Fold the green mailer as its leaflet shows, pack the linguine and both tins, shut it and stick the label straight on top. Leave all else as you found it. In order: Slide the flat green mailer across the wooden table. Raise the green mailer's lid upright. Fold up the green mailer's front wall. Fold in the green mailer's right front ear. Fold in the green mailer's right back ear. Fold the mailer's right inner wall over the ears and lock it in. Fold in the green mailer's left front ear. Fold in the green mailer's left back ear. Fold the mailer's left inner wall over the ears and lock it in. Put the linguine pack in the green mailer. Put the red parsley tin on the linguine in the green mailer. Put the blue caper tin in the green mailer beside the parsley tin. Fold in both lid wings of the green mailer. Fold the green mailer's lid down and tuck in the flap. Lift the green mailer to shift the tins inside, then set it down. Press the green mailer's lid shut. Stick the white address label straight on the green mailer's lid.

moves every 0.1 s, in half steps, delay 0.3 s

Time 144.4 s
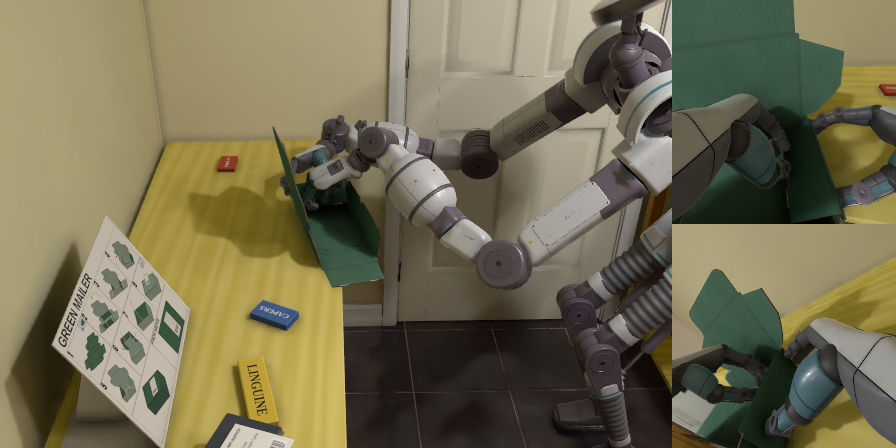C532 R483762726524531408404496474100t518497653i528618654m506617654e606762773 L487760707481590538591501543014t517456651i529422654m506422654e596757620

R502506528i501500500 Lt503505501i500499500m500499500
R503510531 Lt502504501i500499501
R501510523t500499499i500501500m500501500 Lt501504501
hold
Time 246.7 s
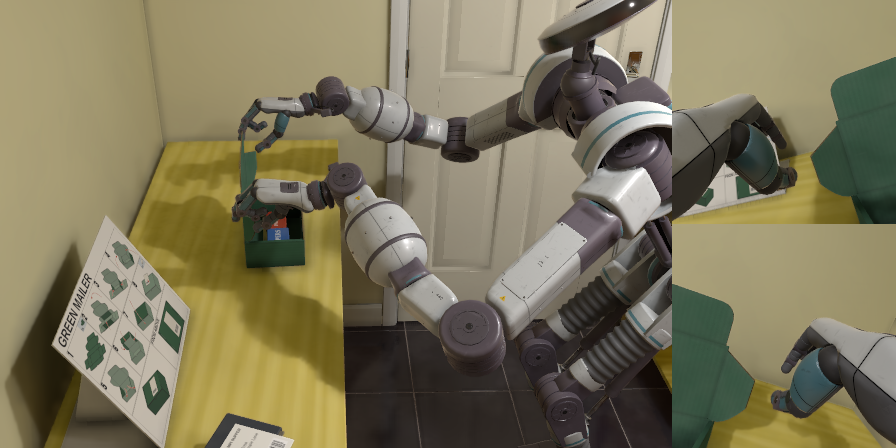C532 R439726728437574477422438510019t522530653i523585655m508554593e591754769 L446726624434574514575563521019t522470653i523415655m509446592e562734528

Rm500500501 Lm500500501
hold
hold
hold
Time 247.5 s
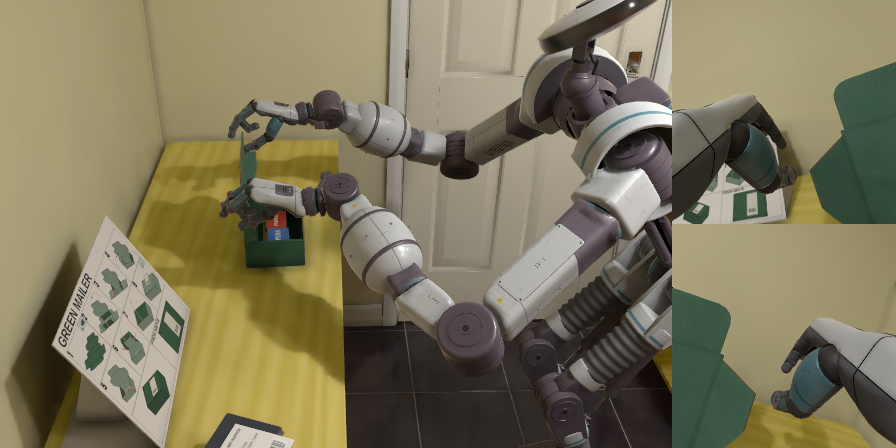C532 R434725727429567478430430512019t521530653i523585655m509554593e590758764 L442725624427567512568570523019t521469653i523414655m509446593e562736529

R501500488 L499500509
R501500478 L499500519
R501500474 L497500525
R502498477 L497500522
R509498480 L506500519
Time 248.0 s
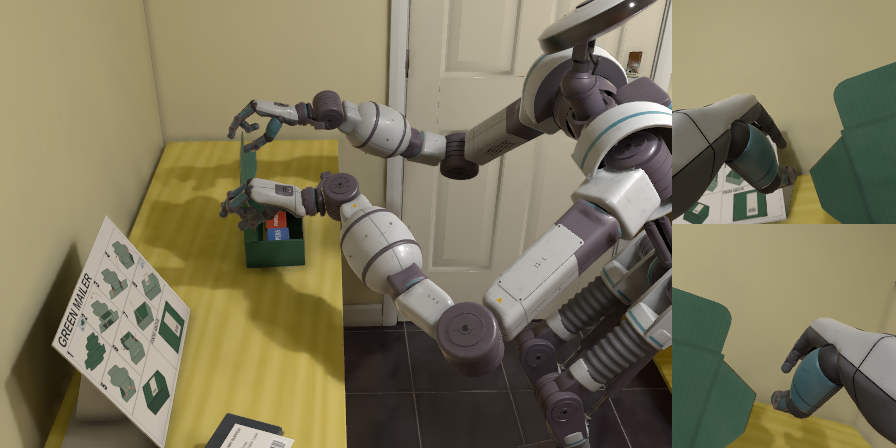C532 R434725725429567478430430512019t521530653i523585655m509554593e590759763 L442725625427567512568570523019t521469653i523414655m509446593e561737531

R517500483 L515500518
R522500486 L517500517e497500505
R522500486 L519500518
R519500484 L518500520
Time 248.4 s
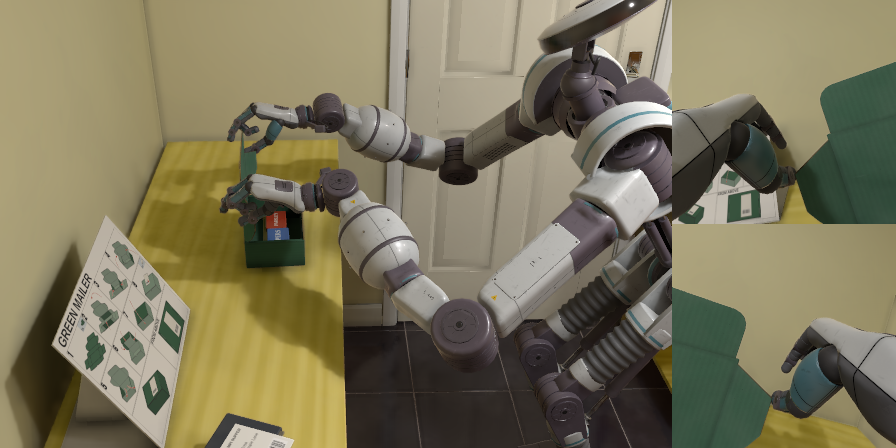C532 R436725720429567478430430512019t521530653i523585655m509554593e590762760 L442725630427567512568570523019t521469653i523414655m509446593e560738534

R517500483 L515500520
R517500480t501499501 L513500524t501501500
R516502477 L512500525
R513500475 L510500524
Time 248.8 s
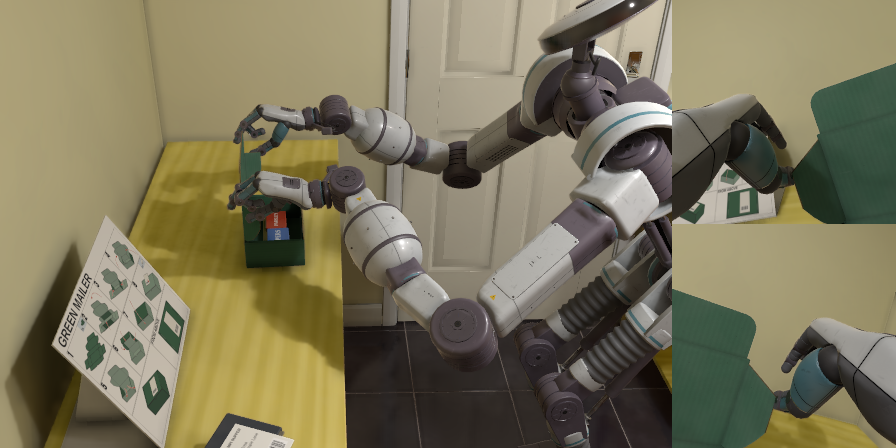C532 R440725717429567478430430512019t521531653i523585655m509554593e592764759 L446725634427567512568570523019t521469653i523414655m509446593e559739536

R510500475 L507502525e490498518
R507502476 L503502527t502501501
R507502473t502500500 L503500527
R502502472 L500502527
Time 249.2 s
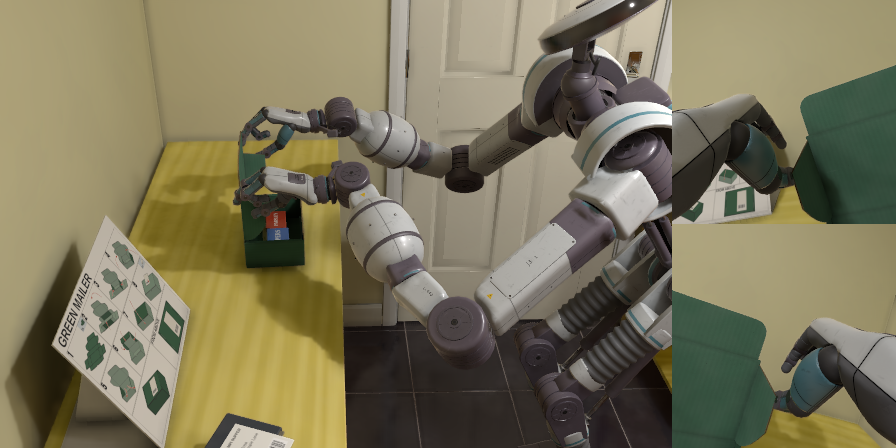C532 R443725713429567478430430512019t520530654i523585655m509554593e593766756 L448725639427567512568570522020t521470653i523414655m509446593e558739539

R500500476 L497502525
R499500484 L497500515
hold
Rt502499500 Lt502500500
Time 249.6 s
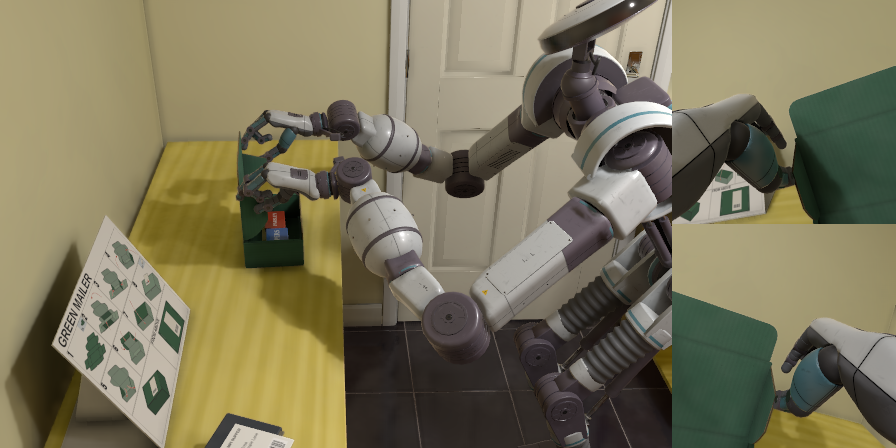C532 R445725707429567478430430512019t521530653i523585655m509554593e592768752 L449725645427567512568570522020t521470654i523414655m509446593e556740544

hold
hold
R501504498503492495500 L503506502496504495500
R505508496507484493500 L509510504493510493500
